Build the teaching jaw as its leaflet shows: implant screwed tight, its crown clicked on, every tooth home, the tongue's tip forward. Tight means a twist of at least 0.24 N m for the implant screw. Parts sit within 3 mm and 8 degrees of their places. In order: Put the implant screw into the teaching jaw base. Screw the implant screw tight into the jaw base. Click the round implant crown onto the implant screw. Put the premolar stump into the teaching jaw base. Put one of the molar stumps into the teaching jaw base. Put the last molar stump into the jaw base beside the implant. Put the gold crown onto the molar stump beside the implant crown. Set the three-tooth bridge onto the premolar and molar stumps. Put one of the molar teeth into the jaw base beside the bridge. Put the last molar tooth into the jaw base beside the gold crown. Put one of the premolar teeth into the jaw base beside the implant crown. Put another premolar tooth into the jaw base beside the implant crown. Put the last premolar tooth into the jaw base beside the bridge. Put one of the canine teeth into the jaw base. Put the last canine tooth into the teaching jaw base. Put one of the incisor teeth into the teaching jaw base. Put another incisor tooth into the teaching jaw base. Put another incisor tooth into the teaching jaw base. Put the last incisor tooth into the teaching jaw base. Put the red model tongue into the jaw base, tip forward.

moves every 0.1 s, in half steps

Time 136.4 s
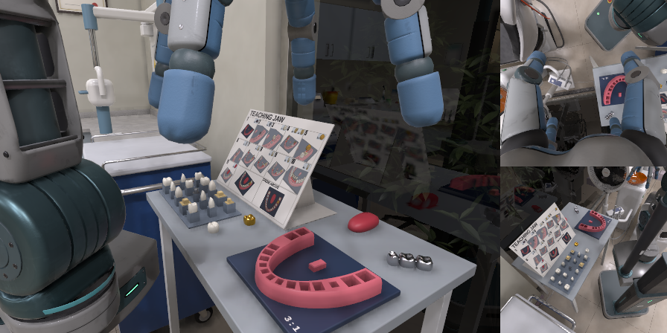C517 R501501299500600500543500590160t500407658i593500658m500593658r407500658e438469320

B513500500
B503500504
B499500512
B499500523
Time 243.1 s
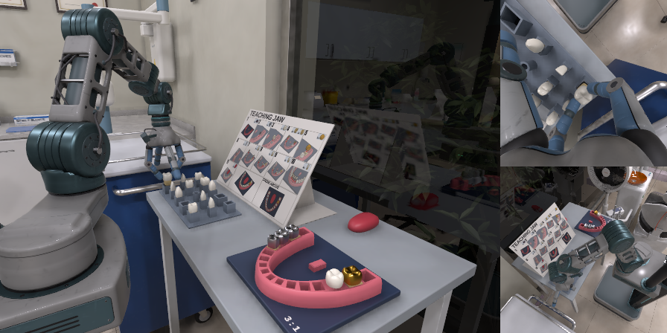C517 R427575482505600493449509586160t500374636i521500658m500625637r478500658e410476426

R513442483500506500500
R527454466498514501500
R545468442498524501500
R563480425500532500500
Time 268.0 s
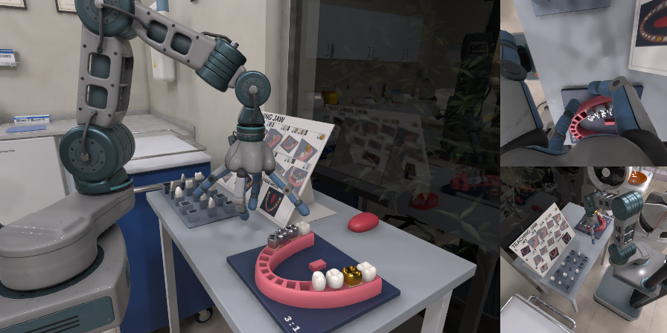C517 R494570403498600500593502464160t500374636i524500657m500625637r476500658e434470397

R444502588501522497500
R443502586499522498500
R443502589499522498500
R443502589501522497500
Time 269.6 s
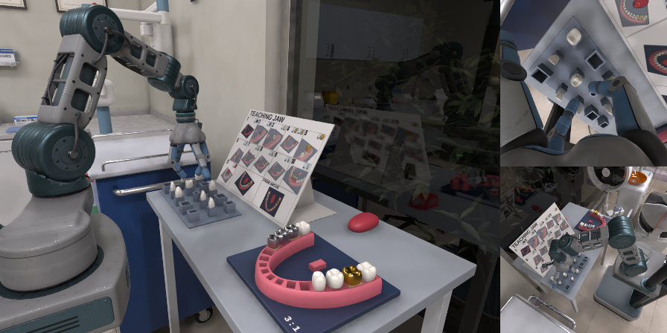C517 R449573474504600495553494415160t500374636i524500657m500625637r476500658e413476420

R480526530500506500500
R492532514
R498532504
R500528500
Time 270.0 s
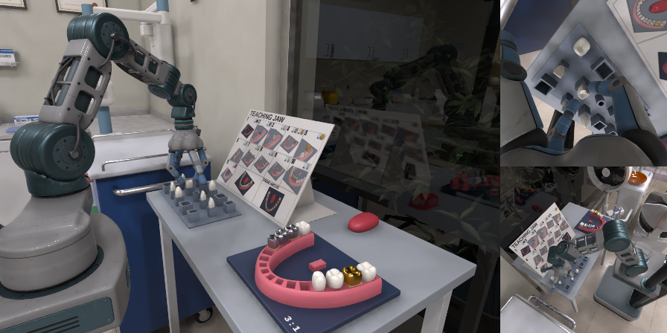C517 R447579476503600494551493414160t500374636i524500657m500625637r476500658e413479425

R502520499
R502510499
hold
R500500500500502500500
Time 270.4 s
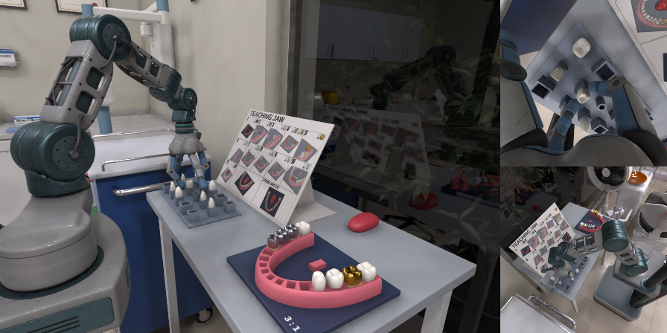C517 R447581476503600495551494414160t500374636i524500657m500625637r476500658e414479426

hold
hold
Ri492500500r509500499
Ri490500499r511500498
Ri489500498r511500497
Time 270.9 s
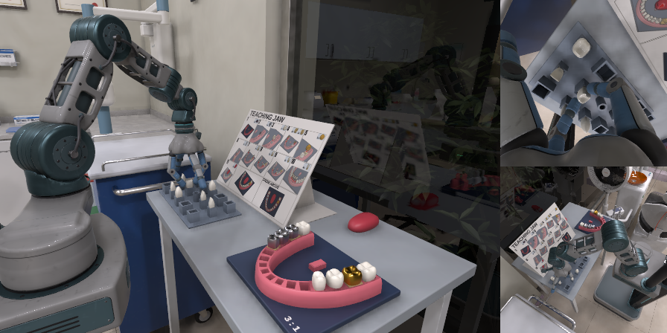C517 R447581477503600495551494414160t500374636i520500658m500625637r481500658e414479426

Ri487500496r513500496
Ri487500495r514500495
Rr513500494
hold
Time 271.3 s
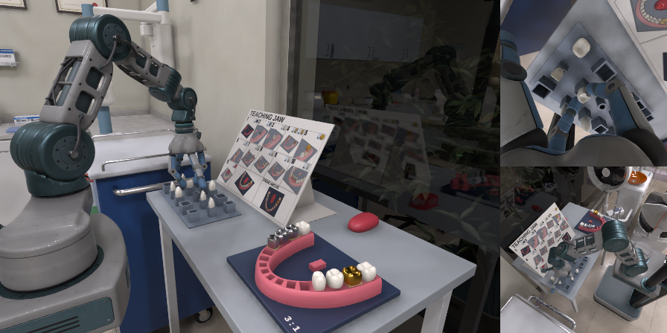C517 R447581477503600495551494414160t500374636i519500659m500625637r482500659e414479426

Ri487500494
hold
hold
R502486499
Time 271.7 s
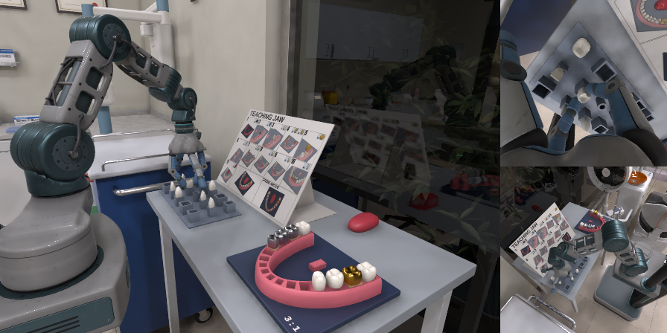C517 R447581476503600494551493414160t500374636i519500659m500625637r482500658e414479426

R502468499
R500448500
R500438496
R510442481500496500500
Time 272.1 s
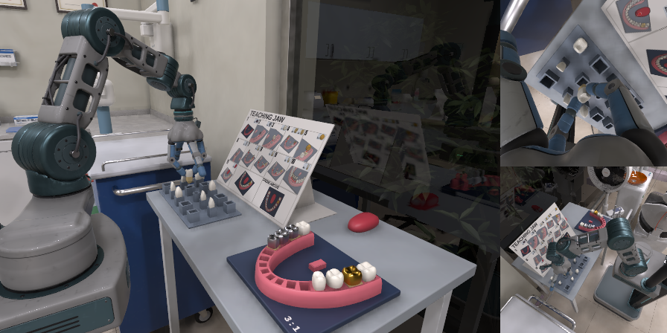C517 R447570476504600495551494414160t500374636i519500659m500625637r482500658e412477422

R524456461500490500500e491484468
R541474435498484501500e495484459
R551486413498480501500
R563494397500478500500
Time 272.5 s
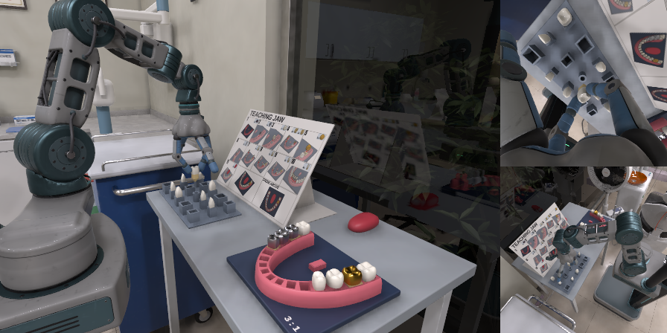C517 R456565461504600496561494421160t500374636i519500659m500625637r482500658e411473414

R568498389500476500500
R567500385498474501500
R567500385497474499500
R569500384497476499500
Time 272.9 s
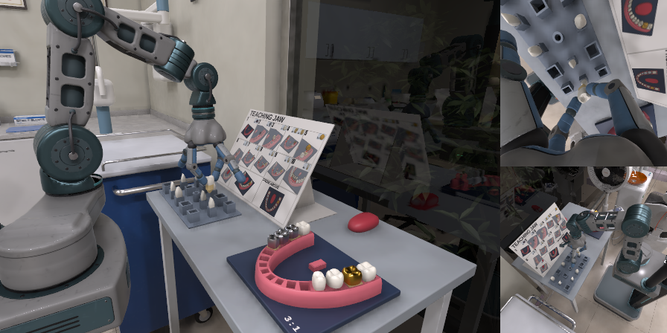C517 R470565437505600497575494434160t500374636i519500659m500625637r482500658e413470403

R567500385498476501500
R570500386498476501500
R570500386499474498500
R567498385499474498500
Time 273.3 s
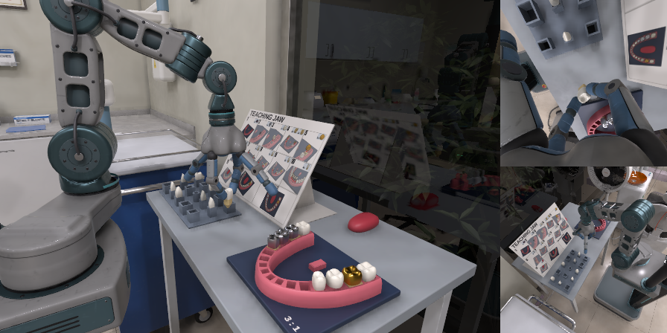C517 R485565413505600498586494450160t500374636i519500659m500625637r482500658e417469399

R567498385497474499500
R568500387497476499500
R568500387500476500500
R567500385500474500500
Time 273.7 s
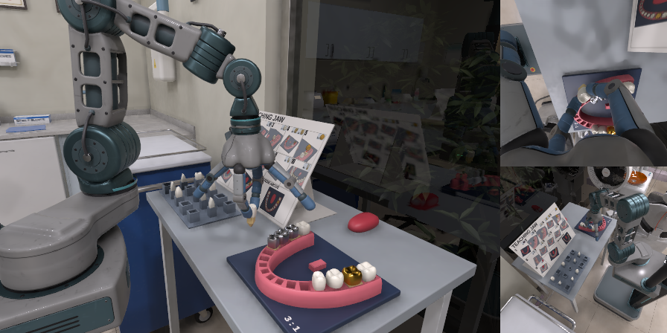C517 R499565389505600499594495466160t500374636i519500659m500625637r482500658e428469396

R567500385497474499500
R568500387497474499500
R568500389499476498500e575512461
R559500399499478498500e569516460
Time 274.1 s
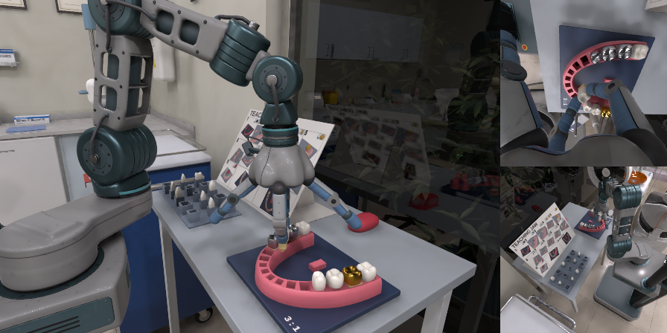C517 R513565365506600500599494484160t500374636i519500659m500625637r482500658e445470388

R549500416499482498500e557516463
R537498440499488498500
R524500461499492498500
R511500482
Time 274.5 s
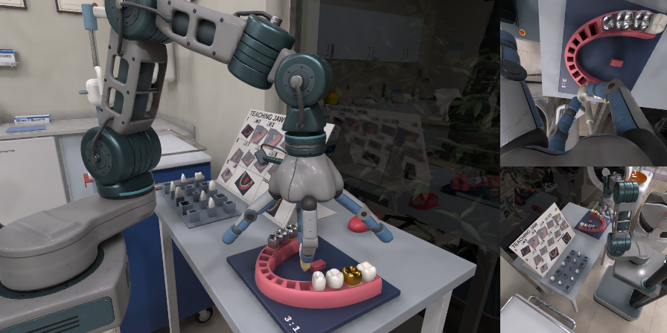C517 R520565353506600500600494493160t500374636i519500659m500625637r482500658e454473382

hold
hold
hold
hold
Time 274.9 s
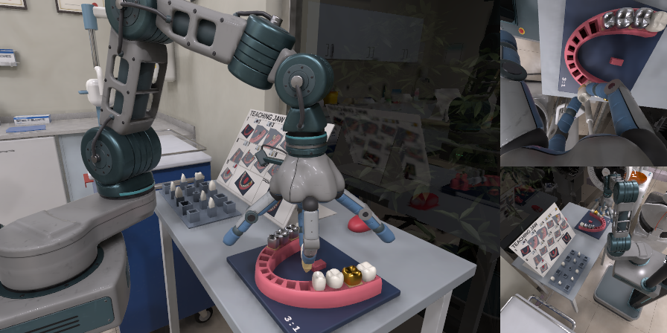C517 R520565353507600500600493493160t500374636i519500659m500625637r482500658e455473381

R500522500
R500544500
R500556500
R500554500
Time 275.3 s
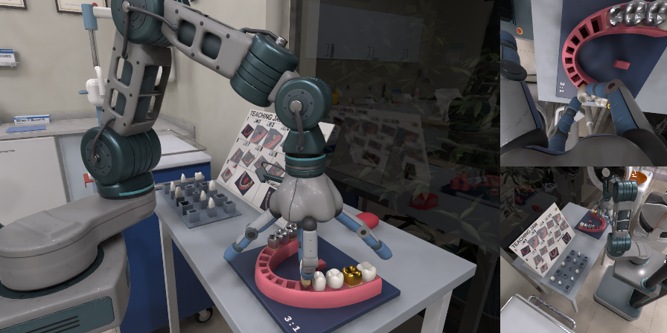C517 R520574353506600500600494493160t500374636i519500659m500625637r482500658e457474380

R500544500
R500530500
R500516500
hold
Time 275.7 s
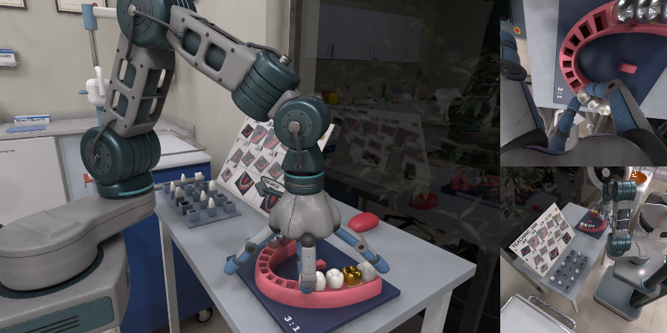C517 R520579353507600500600493493160t500374636i519500659m500625637r482500658e460476379

hold
Ri506500500r494500500
Ri508500500r492500500
Ri507500499r493500499
Ri505500500r495500500
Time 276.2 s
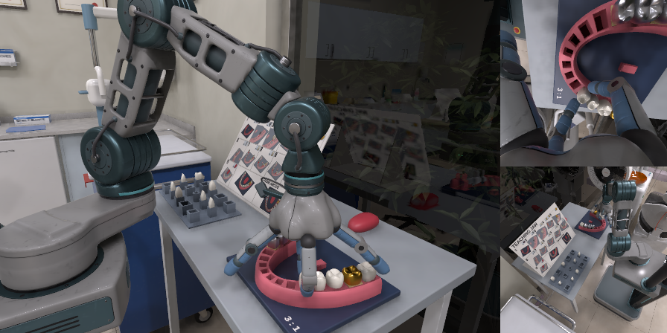C517 R520580353507600500600493493160t500374636i525500658m500625637r476500658e460476379

Ri500500499r499500500
Rr501500500
Ri498500500
hold
Ri499500500
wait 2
R500488500
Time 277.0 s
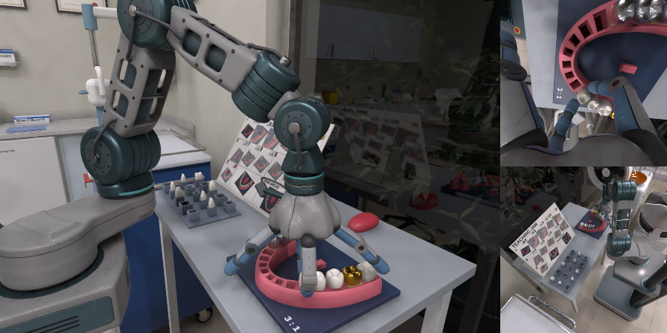C517 R520579353507600500600493493160t500374636i524500658m500625637r475500658e460476379

R498476501
R492466514500502500500
R484464532501506502500
R475474556500510500500
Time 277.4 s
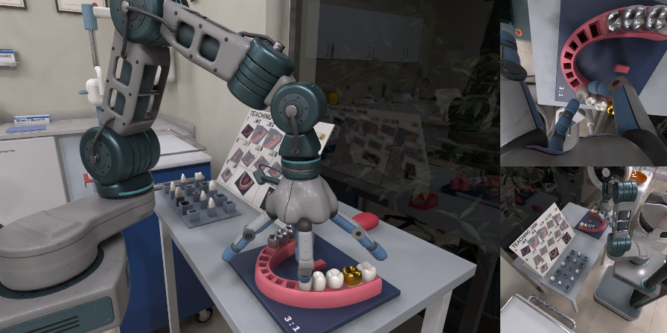C517 R518573356507600500599493491160t500374636i524500658m500625637r475500658e456474382

R464486574500514500500
R458496587500516500500
R456498592500518500500
R454500596500518500500
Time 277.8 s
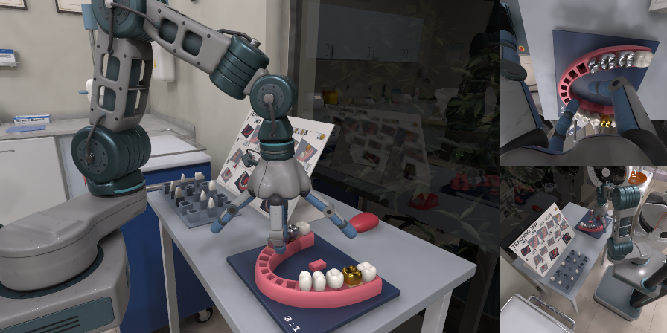C517 R510571373507600499598493480160t500374636i524500658m500625637r475500658e444471390

R454500596500518500500
R453502594501518502500
R454500596501518502500
R456500595500518500500
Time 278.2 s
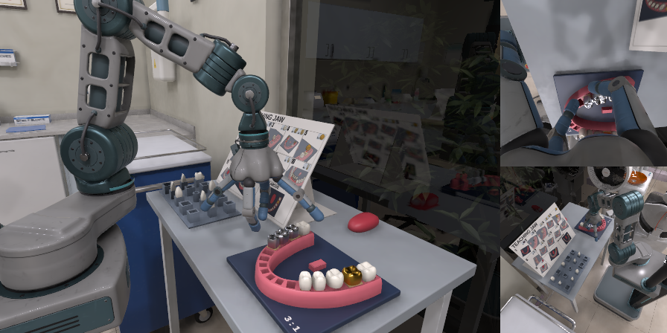C517 R500572394507600497594493466160t500374636i524500658m500625637r475500658e434470396

R454500596500518500500
R454500596500518500500
R455500593500518500500
R455500593502518499500
